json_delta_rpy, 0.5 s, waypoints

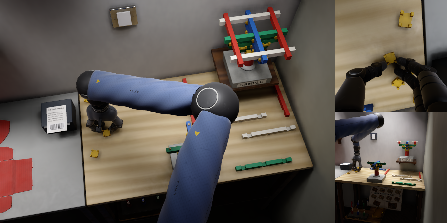R 692 153 26, 0 5 -100, -19 98 5, 20, tips 0 -22 177, 15 23 178, -15 18 178. Base. Camera 169 -286 1343, 44 15 -88, 30 -95 -1

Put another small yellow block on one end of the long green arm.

{"arm": {"position": {"x": 0.0, "y": 0.1, "z": -0.2}, "grip": 0.12, "thumb": {"thumb_x": 0.0, "thumb_y": -1.7, "thumb_z": -0.3}, "index": {"index_x": 0.0, "index_y": 1.0, "index_z": -0.3}, "middle": {"middle_x": 0.0, "middle_y": -8.6, "middle_z": 0.1}}}
